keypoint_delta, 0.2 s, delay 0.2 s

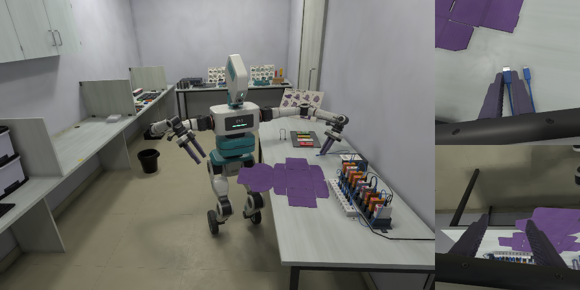R -128 647 1285, 54 82 -19, 33 0 94, 70. L 696 819 1623, -47 87 -12, -23 1 97, 15. Base. Camera 860, -2 40 91, 100 6 0

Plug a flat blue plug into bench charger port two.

R500500500 L491409471522510498509509526
